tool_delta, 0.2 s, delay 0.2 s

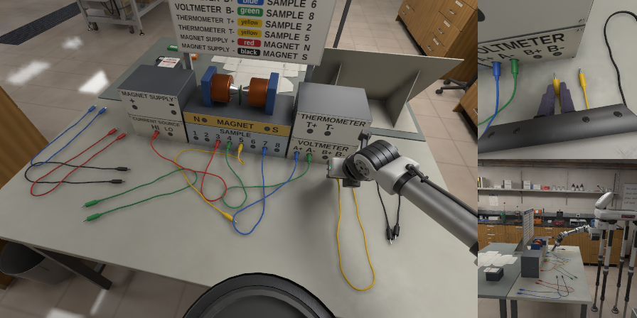R 295 555 425, 6 87 49, 99 -1 -11, 11. Base. Head 12 49. Camera 599, 0 75 66, 100 0 0

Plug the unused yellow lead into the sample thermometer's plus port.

R533438435496501506489 E501499
